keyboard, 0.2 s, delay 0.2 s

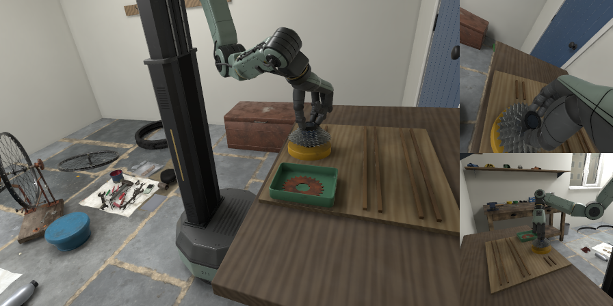R 199 336 763, 0 100 0, 82 0 58, 38, tips 19 26 149, 31 83 151, 8 83 151, -13 48 80. Base. Camera 1298, -6 48 88, 99 12 0

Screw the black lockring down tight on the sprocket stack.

> e17 x18 thumb 1 7 -2 index -1 -2 -1 middle 0 -3 -1 ring 0 0 -2
